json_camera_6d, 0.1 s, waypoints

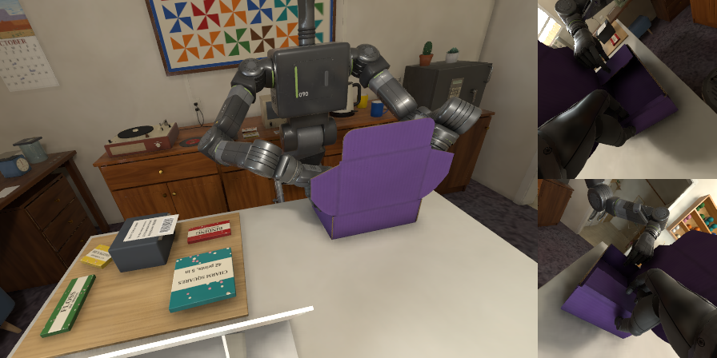R 162 58 644, 43 80 43, 90 -43 -9, 31, tips 15 15 124, 16 78 125, 7 44 73, -10 40 65, -21 39 58. L 366 38 674, 12 90 43, 97 -19 14, 0, tips 16 -37 124, 17 -55 125, 7 -45 62, -10 -43 56, -22 -41 51. Base. Camera 458, -10 -87 -49
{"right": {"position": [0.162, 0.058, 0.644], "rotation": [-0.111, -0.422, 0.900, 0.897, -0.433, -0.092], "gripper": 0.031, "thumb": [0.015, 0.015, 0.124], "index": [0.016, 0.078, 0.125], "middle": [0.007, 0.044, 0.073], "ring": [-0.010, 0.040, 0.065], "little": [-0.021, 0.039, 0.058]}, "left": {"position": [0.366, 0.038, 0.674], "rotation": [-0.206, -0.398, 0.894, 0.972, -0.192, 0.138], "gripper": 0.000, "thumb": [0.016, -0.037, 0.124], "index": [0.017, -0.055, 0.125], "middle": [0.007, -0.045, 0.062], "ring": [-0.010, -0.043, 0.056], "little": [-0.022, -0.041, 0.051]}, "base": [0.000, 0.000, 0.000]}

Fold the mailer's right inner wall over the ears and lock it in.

{"right": {"position": [0.164, 0.060, 0.645], "rotation": [-0.116, -0.421, 0.899, 0.918, -0.390, -0.065], "gripper": 0.012, "thumb": [0.016, 0.029, 0.122], "index": [0.016, 0.066, 0.124], "middle": [0.007, 0.044, 0.071], "ring": [-0.010, 0.040, 0.064], "little": [-0.021, 0.039, 0.057]}, "left": {"position": [0.367, 0.041, 0.676], "rotation": [-0.207, -0.400, 0.893, 0.971, -0.194, 0.138], "gripper": 0.001, "thumb": [0.020, -0.057, 0.116], "index": [0.020, -0.036, 0.117], "middle": [0.006, -0.044, 0.063], "ring": [-0.010, -0.043, 0.055], "little": [-0.021, -0.041, 0.051]}, "base": [0.000, 0.000, 0.000]}
